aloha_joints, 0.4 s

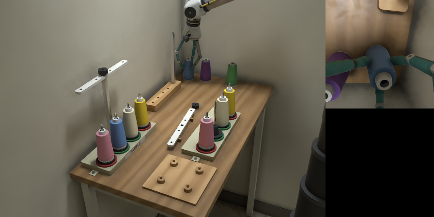R joints 77 34 -104 54 88 -60 37, 735 -385 67, 14 -3 -99, 96 -25 14, 38, tips 0 -24 199, 22 13 200, -23 14 199. Torso joints 463. Base. Camera -116 875 714, 54 -68 -50, -79 -61 -4
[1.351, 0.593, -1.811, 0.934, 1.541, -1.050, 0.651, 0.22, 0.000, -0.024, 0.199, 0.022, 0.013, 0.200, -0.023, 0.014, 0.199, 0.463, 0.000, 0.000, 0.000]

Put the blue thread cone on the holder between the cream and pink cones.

[1.403, 0.630, -1.824, 1.006, 1.543, -1.084, 0.681, 0.13, 0.000, -0.015, 0.197, 0.010, 0.005, 0.196, -0.010, 0.005, 0.195, 0.464, 0.000, 0.000, 0.000]
